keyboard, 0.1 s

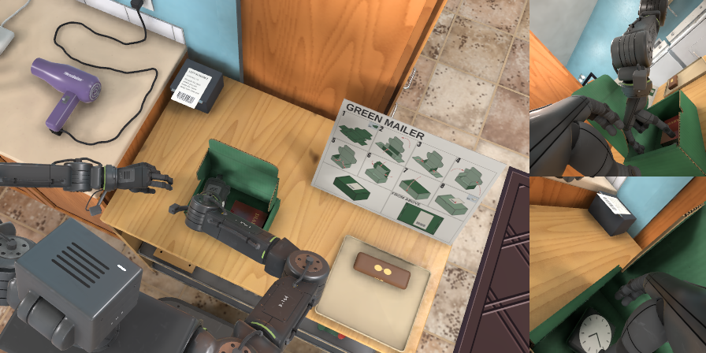R -117 1387 461, 0 100 0, 23 0 97, 71, tips 13 -2 105, 19 81 105, 5 81 105, -9 34 55, -18 32 50. L -244 1296 456, 57 82 6, -82 57 -8, 46, tips 12 -10 105, 20 -68 105, 6 -69 106, -8 -34 55, -18 -33 50. Base. Camera 2230, 2 94 35, 100 -2 0

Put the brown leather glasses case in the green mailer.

R> r1 x1
